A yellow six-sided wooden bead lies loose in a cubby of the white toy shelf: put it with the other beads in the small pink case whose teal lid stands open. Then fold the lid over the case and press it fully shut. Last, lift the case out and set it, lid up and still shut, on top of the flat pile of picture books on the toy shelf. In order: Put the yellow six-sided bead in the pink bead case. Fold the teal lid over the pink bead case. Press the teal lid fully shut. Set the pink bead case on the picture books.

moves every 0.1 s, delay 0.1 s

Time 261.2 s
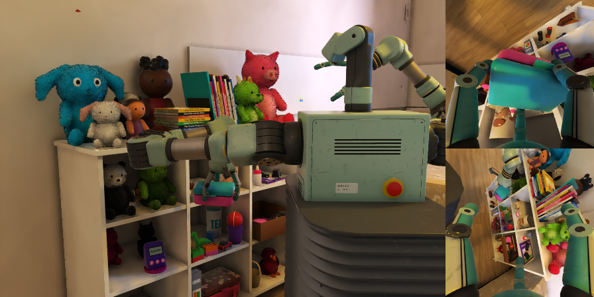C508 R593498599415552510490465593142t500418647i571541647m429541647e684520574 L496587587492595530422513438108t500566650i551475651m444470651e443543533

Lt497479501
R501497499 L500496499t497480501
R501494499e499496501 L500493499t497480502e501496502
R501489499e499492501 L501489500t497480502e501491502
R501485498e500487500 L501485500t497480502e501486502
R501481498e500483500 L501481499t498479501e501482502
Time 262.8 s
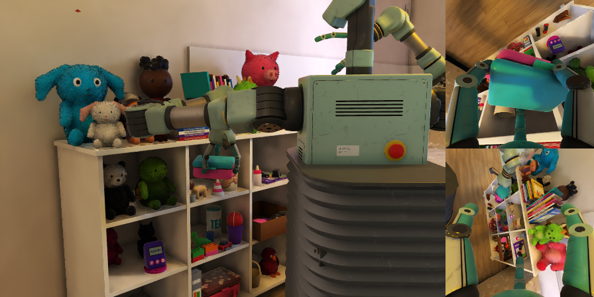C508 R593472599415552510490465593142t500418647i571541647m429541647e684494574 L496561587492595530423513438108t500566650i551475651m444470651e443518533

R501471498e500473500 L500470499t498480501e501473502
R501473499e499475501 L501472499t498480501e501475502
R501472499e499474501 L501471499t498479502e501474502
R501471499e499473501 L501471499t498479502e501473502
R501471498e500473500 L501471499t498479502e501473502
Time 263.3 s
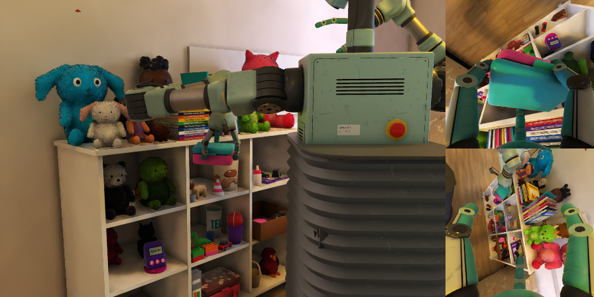C508 R593460599415552510490465593142t500418647i571541647m429541647e684483574 L496549587492595530423513438108t500566650i551475651m444470651e443506533

R501473498e500475500 L501472499t498479501e501474502
R501475499e500476500 L501473499t498479501e501476502
R501475499e500477501 L501473499t498479501e501476502
R501473499e500475501 L500472499t498480501m519524500e501475502
R501471498e499473501 L501471499t498480501e501473502
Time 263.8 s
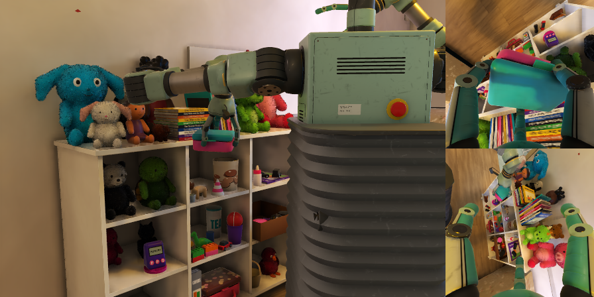C508 R593449599415552510490465593142t500418647i571541647m429541647e684471574 L496538587492595530423513438108t500566650i551475651m444470651e443495533

R501470498e499472500 L501470499t498480501e501472502
R501474498e500475500 L501473499t498479502e501475502
R501474499e500476500 L500473499t498479502e501476502
R501475499e500477501 L500475499t498479502e501478502
R501472499e499475501 L501471499t498479501e501475502
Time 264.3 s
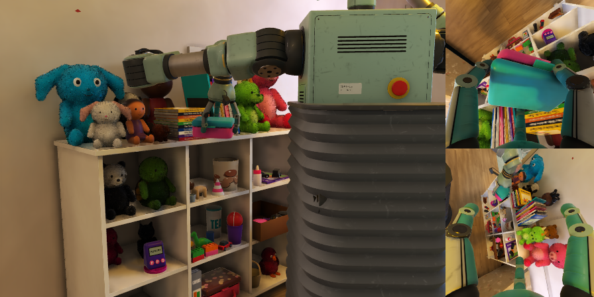C508 R593437599415552510490465593142t500418647i571541647m429541647e684460574 L496527587492595530423513438108t500566650i551475651m444470651e443484533

R501472498e499474501 L501471499t498479501e501474502
R501471498e499473500 L501470499t498479501e501473502
R502474498e500476500 L501474499t498480501e501476502
R502474499e500476500 L501473499t498480501e501476502
R502474499e500476501 L501473499t498480501i498501500e501476502
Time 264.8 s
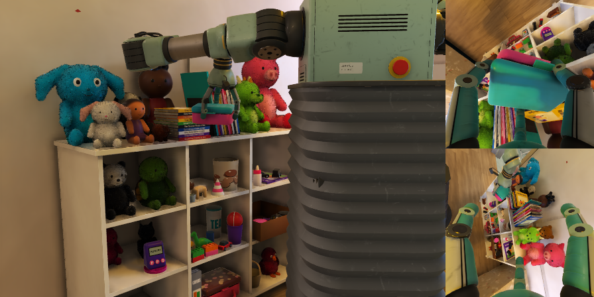C508 R593426599415552510490465593142t500418647i571541647m429541647e684449574 L496515587492595530423513438108t500566650i551475651m444470651e443472533

R501471499e499473501 L501470499t498479501e501473502
R501471498e499473501 L501470498t498479501e501473502
R501470498e499472500 L501470498t498480501e501473502
R501473498e500475500 L501473498t498480501e501475502
R501476499e500477500 L501476499t498480501e501477502
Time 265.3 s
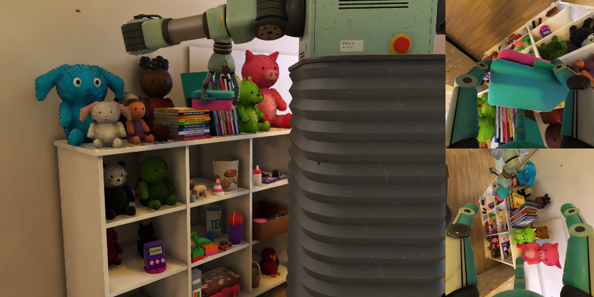C508 R593414599415552510490465593142t500418647i571541647m429541647e684437574 L496503587492595530423513438108t500566650i551474651m444470651e443461533

R501480499e501481501 L501479499t498479501e501479501
R501484499e501485501 L501483499t498479501e501483501
R502488498 L501487499t498480501e500488501
Lt498480502
Lt498480502
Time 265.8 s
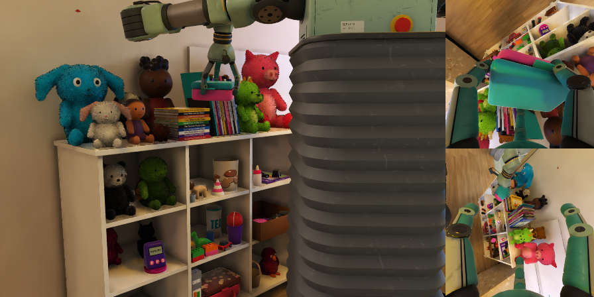C508 R593408599415552510490465593142t500418647i571541647m429541647e684431574 L496498587492595530422513438108t500566650i551474651m444470651e443453533

Lt498479501
Lt498478501
Lt498479501
Lt498480501
Lt498480501
L497497504t498480501
L491498512500501500500t498479501
L482499522499502500500t498479501
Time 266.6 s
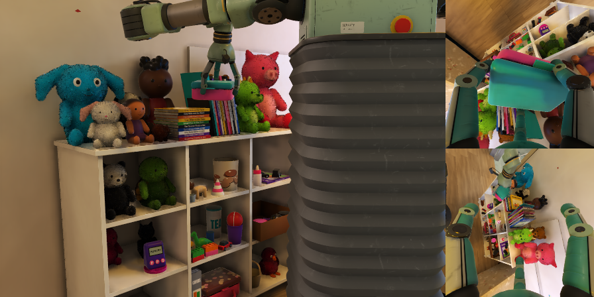C508 R593408599415552510490465593142t500418647i571541647m429541647e684430574 L496497588492595530422513438108t500566650i551474651m444470651e443453532

L476499530498503500500t498480501
L472499536498504500500t498480501
L470500539498504500500t498480501
L469500540498504500500t498479501
L469500540498504500500t498479501
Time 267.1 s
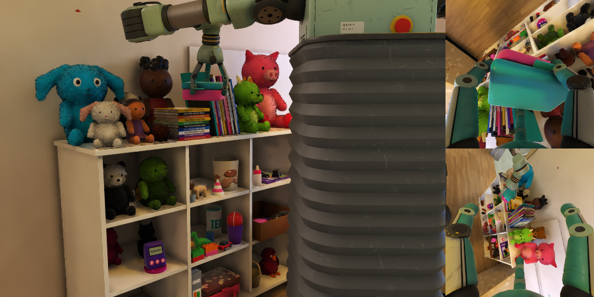C508 R593408599415552510490465593142t500418647i571541647m429541647e684430574 L485498602494596527420512442108t500566650i551474651m444470651e444455534

L469499540499504500500t498479501
L469499540499504501500t498480501
L469499539499504501500t498480501
L470499539499504501500t498479501
L474500534499503500500t498479501
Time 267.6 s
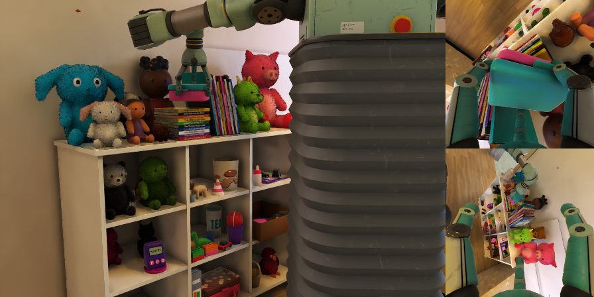C508 R593408599415552510490465593142t500418647i571541647m429541647e684430574 L471499620496597524416510447108t500566650i551474651m444470651e448459543

L479502529499503500500t498479501
L487506520498502501500t498480501
L494510513498501501500t498480501
L499511507t498479501
L501510503499500500500t498479501
